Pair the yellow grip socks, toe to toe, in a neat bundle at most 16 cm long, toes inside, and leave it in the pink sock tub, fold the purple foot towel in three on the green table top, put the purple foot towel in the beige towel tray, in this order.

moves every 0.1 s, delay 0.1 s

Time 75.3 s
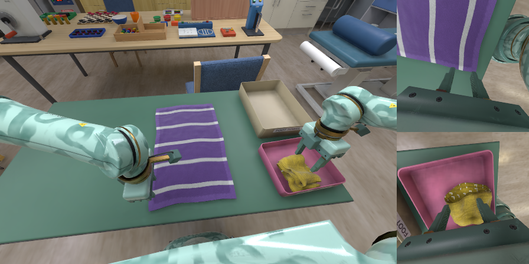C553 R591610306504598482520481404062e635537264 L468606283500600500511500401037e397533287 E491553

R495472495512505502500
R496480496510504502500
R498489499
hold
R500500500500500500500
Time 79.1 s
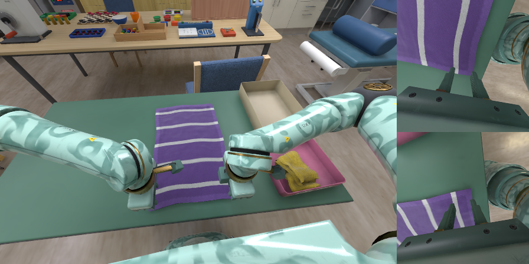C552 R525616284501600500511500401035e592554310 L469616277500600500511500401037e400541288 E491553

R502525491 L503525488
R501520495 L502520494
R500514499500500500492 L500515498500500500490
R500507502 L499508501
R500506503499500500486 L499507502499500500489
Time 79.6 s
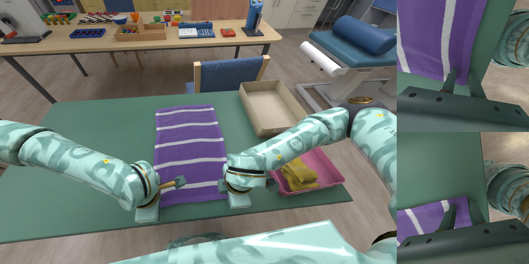C552 R525624283501600501511501401028e591559309 L470624275500600501511501401027e401548289 E491553

R500506504 L499507503
R500506504499500500491 L499508503498500500491
R500506506 L499508504
R500506505499500500495 L499508504498500500495
R500506507 L498508506
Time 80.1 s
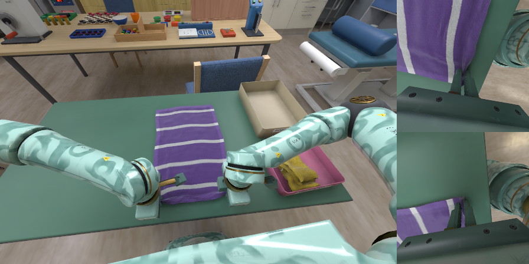C552 R525624284500600501511501401004e592558309 L470624277500600501510501401004e401548289 E491553

R500506507 L498508506
hold
hold
hold
R500496508 L498498509
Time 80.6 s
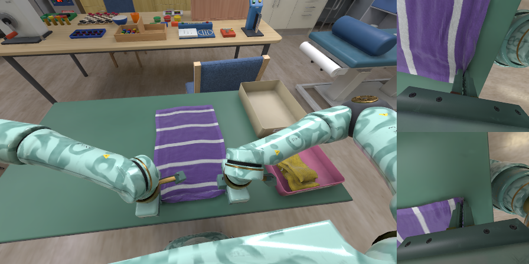C552 R525624286500600500511500401004e592558309 L470624277501600500510500401004e400548289 E491553

R499486514 L498488515
R498475518 L498476518
R498468518 L498467518
R498466519 L498465519
R498468522 L498468522
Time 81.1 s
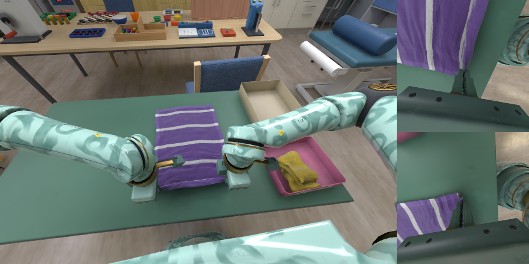C552 R524613293500600500511500401004e593551310 L469613285500600500510500401004e399539288 E491553

R497472528 L498471528e497481498
R496477532 L497476532
R496484537 L495484537
R496491540 L495492540
R495497542 L495497541
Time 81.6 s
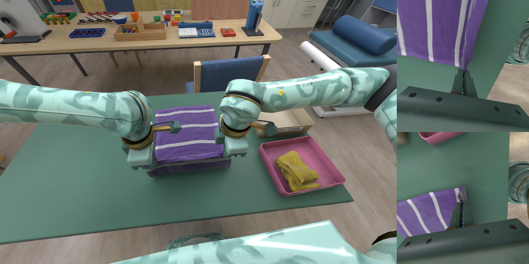C552 R522601310501600500511500401004e594541312 L467601301500600499510499401004e397529287 E491553

R495501542 L495501540
R496509538 L496508537
R497515533 L497515532
R497521526 L497521525
R498525520 L497525520
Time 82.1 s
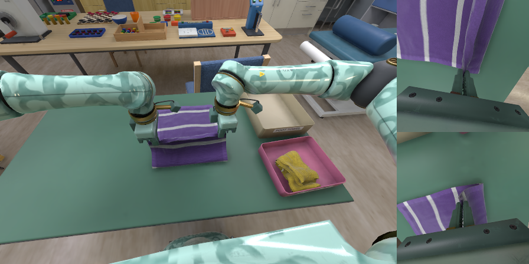C553 R520607331501600499511499401004e589541314 L465606322500600499510499401004e401535290 E491553

R498527515 L498527515
R499527513 L498527513
R499525512 L499526511
R499521510500500501515 L499522510501500500515
R500512507 L499512508
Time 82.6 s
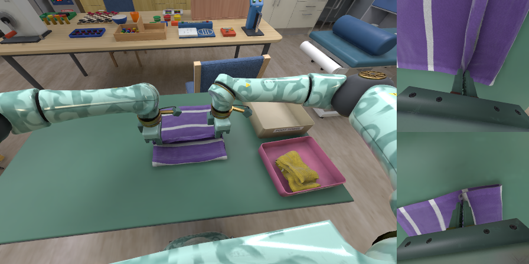C553 R519619338501600500511500401004e586547314 L464619329500600500510500401004e405543291 E491553

R499501506500500500526 L499501506500500500529
R499494506 L500494505
R499491506 L499491506
R499485507 L499485507
R499476507 L500476508
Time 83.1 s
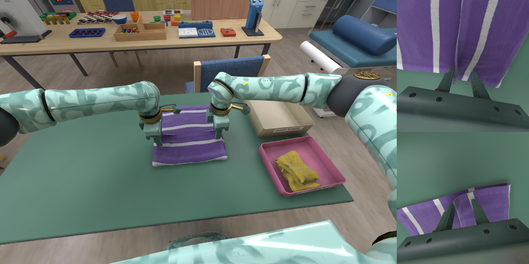C553 R519618341501600499511499401040e584547315 L464618333500600499510499401039e406544292 E491553

R499465511 L499465512
R498457517 L498457517
R497454525 L498454525
R496456532500500500497 L497456532
R496459537500500500497 L496458537
